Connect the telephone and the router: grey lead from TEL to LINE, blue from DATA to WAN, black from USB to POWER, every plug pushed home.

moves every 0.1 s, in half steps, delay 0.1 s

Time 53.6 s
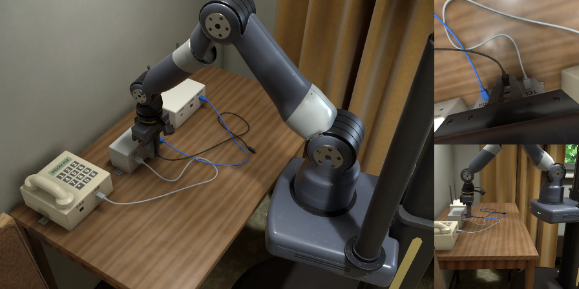C544 R458757507499600500447500415015e508632484

R498502518
R496502510
R493504504
R493506504
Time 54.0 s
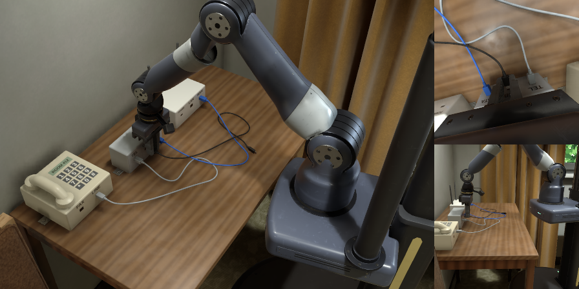C544 R457757510497600502446500416015e508633485

R496504504
R494500506
R490500507
R487500510
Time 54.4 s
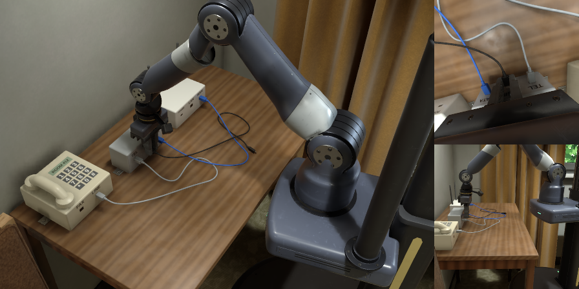C544 R456758511498600502447500415015e507634486

hold
R490500507
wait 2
R483500511
R478500515
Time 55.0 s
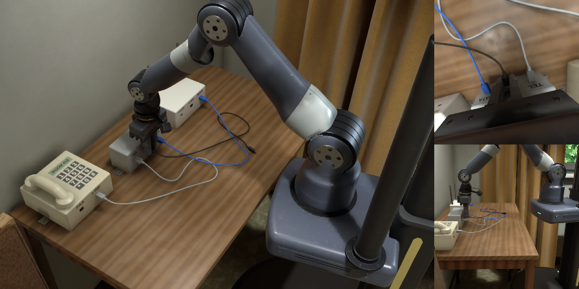C544 R455758511499600501447500415015e506635486

R475500518
R477500516
hold
hold
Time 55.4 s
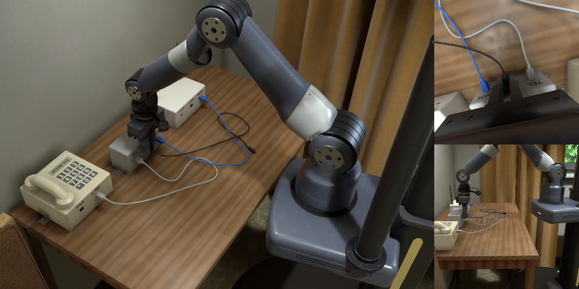C544 R455758511501600500447500415015e506636487

R487500510
R497500503
R501500501
R504500499
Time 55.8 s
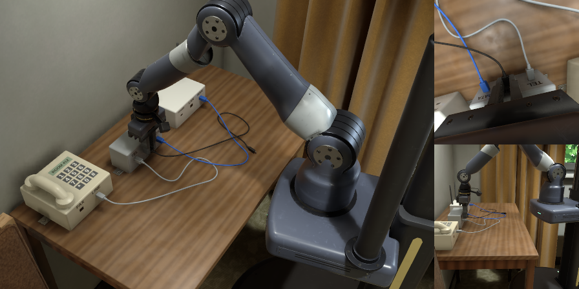C544 R454758511498600501447500415015e506635486

hold
hold
R503498500500500500511
hold
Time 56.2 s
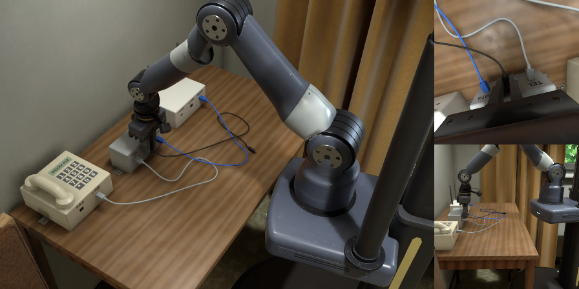C544 R454758511497600502447500415015e507635486

hold
hold
R503496500
R507484496
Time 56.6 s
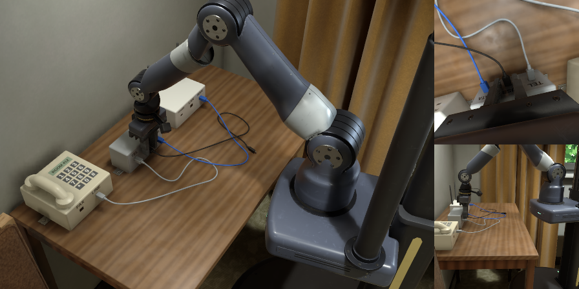C544 R455758511497600502447500415026e507634486

R514470492
R526450487
R536440483
R540448484
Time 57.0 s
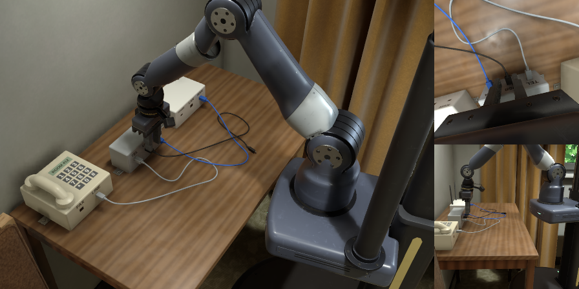C544 R460748509497600502447500415026e514626483

R537466487
R530478491
R520488495
R509494497
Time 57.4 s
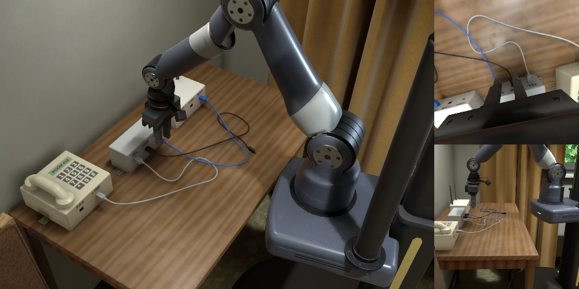C544 R466743507497600502447500415026e519622480

hold
hold
hold
hold
R521500505497486503487
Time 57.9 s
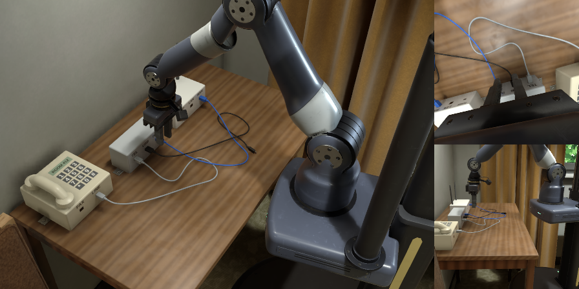C544 R466743506497600502447500415026e520621480

R542500510494468503500
R562498513491446503500
R573498513487430504500
R576498513484424501500
